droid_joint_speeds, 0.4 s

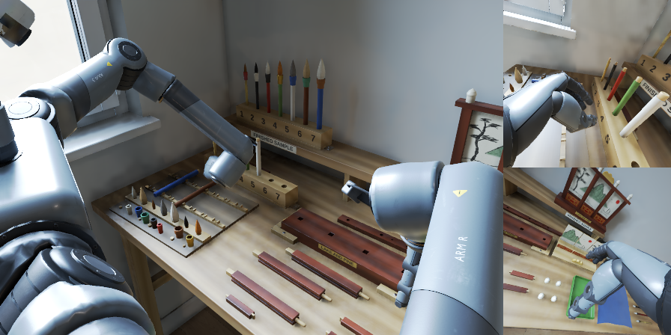R joints 40 93 -31 112 -103 63 -144, 538 -280 263, 0 0 -100, 100 0 0, 96, tips 17 -13 122, 29 106 123, 6 107 125, -18 107 121. L joints 89 64 -120 93 -131 83 18, 566 436 94, 66 37 -66, 47 -88 -2, 21, tips 17 -28 124, 25 -66 125, 6 -66 125, -13 -40 67. Torso joints 649. Base. Camera 113 -542 711, 41 77 -49, 87 -49 -5

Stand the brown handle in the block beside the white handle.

[0.00, 0.00, 0.00, 0.00, 0.00, 0.00, 0.00, 0.00, 0.000, 0.000, 0.000, 0.000, 0.000, 0.000, 0.000, 0.000, 0.000, 0.000, 0.000, 0.000, 0.11, 0.36, -0.05, 0.07, 0.42, -0.28, -0.83, 0.77, 0.000, 0.000, 0.000, 0.000, 0.000, 0.000, 0.000, 0.000, 0.000, 0.000, 0.000, 0.000, -0.002, 0.000, 0.000, 0.000]
